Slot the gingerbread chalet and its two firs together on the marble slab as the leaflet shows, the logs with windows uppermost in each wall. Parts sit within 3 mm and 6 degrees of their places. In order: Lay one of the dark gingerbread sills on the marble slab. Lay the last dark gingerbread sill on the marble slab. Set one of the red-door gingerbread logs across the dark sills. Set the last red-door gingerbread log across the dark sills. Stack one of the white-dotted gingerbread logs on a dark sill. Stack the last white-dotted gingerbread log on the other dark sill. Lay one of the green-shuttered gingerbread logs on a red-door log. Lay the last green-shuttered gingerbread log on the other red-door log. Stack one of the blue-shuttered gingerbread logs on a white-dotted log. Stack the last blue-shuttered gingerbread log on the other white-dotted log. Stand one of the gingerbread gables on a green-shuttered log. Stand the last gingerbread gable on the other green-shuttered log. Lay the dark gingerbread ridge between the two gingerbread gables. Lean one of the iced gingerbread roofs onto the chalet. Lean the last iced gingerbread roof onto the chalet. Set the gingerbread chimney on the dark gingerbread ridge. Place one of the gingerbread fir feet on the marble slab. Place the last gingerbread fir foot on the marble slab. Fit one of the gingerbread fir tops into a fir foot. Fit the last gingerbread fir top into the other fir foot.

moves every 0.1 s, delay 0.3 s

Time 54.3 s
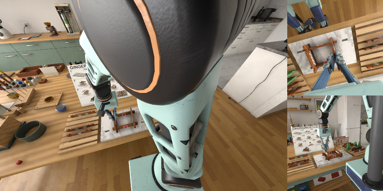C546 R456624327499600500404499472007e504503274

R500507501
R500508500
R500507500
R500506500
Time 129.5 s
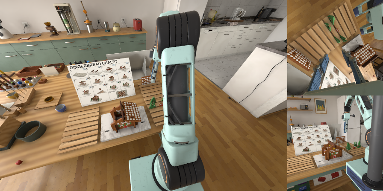C546 R517596392481595477502477403056e522518321

R514505547514491510500
R514509548514491510500
R515511549514491510500
R513517545512493509500
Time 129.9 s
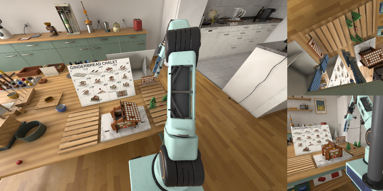C546 R523597409469595489516494402056e528525329

R511521538510494507500
R506521524507496504500
R502518511503499502500
R499508503
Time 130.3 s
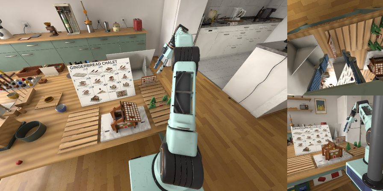C546 R530604431456590502530516406056e542547344

R500503501
hold
hold
R500510500
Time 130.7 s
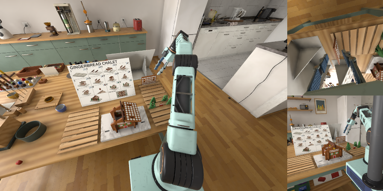C546 R530609434454589504530519407056e543550345

R500520500500501500500
R500526500
R500528500
R500528500
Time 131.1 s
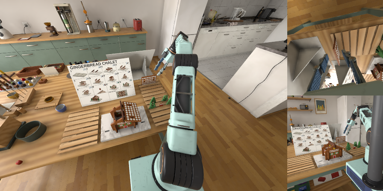C546 R530613434454589504530519406056e543549345

R500527500
R500522500
R500516500e496504502
R500508501
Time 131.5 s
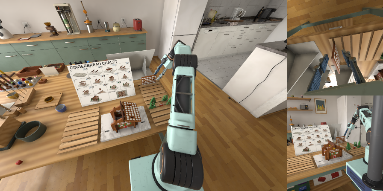C546 R530624434454589504529519406056e543550346

hold
hold
R500500500500500500460
R500500500500500500460
